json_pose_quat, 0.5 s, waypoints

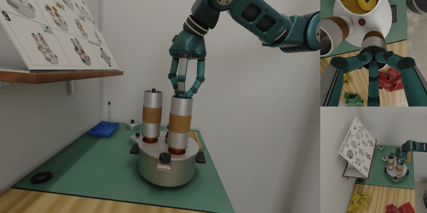R 671 122 281, 1 0 -100, -70 72 -1, 9, tips 0 -12 153, 11 6 153, -13 7 153. Base. Camera 720 569 341, 2 -97 -22, -100 -4 7
{"arm": {"position": [0.671, 0.122, 0.281], "rotation": [0.006, -0.377, 0.926, -0.003], "gripper": 0.009, "thumb": [0.000, -0.012, 0.153], "index": [0.011, 0.006, 0.153], "middle": [-0.013, 0.007, 0.153]}, "base": [0.000, 0.000, 0.000]}

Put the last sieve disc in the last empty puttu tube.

{"arm": {"position": [0.671, 0.122, 0.282], "gripper": 0.016, "thumb": [0.000, -0.017, 0.153], "index": [0.015, 0.008, 0.153], "middle": [-0.014, 0.008, 0.152]}}
